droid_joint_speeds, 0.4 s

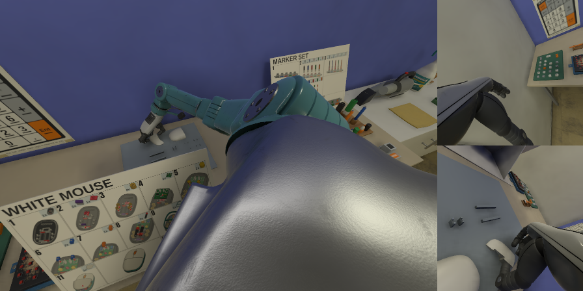R joints 38 39 -11 50 76 -72 -95, 528 -441 833, 19 -8 -98, 41 91 0, 25, tips 16 19 106, 16 75 108, 6 43 74. L joints 22 75 22 115 78 -98 18, 400 459 1195, 0 0 -100, -100 0 0, 96, tips 15 12 123, 21 -106 124, 4 -106 125. Torso joints 359. Base. Head -69 51. Camera 78 -71 1409, 23 -59 -78, -93 -36 0

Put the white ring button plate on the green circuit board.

[0.03, -0.03, -0.01, -0.11, 0.00, 0.03, -0.09, 0.73, 0.000, 0.000, 0.000, 0.000, 0.000, 0.000, 0.000, 0.000, 0.000, 0.00, 0.00, 0.00, 0.00, 0.00, 0.00, 0.00, 0.00, 0.000, 0.000, 0.000, 0.000, 0.000, 0.000, 0.000, 0.000, 0.000, 0.000, 0.000, 0.000, 0.000, 0.00, 0.00]
